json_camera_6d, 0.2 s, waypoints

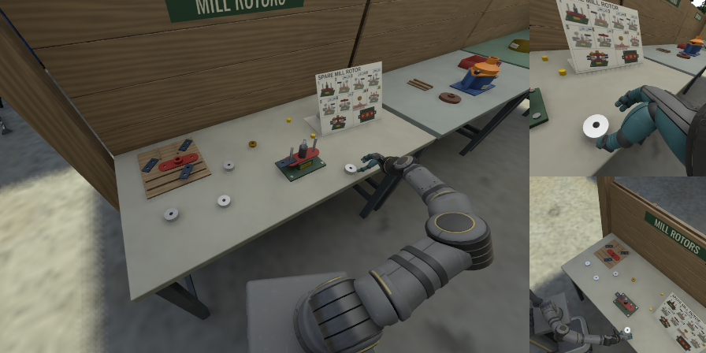R 412 -49 859, -52 29 81, 52 -64 56, 61, tips 13 3 104, 18 76 105, 4 76 105. Base. Head -6 49. Camera 671, 0 -66 -75
{"arm": {"position": [0.412, -0.049, 0.859], "rotation": [-0.678, -0.714, -0.178, 0.524, -0.639, 0.564], "gripper": 0.061, "thumb": [0.013, 0.003, 0.104], "index": [0.018, 0.076, 0.105], "middle": [0.004, 0.076, 0.105]}, "base": [0.000, 0.000, 0.000], "head": [-0.098, 0.850]}

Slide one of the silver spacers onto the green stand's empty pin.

{"arm": {"position": [0.404, -0.046, 0.871], "rotation": [-0.677, -0.714, -0.178, 0.524, -0.638, 0.564], "gripper": 0.061, "thumb": [0.013, 0.002, 0.104], "index": [0.017, 0.076, 0.105], "middle": [0.004, 0.076, 0.105]}, "base": [0.000, 0.000, 0.000], "head": [-0.101, 0.849]}
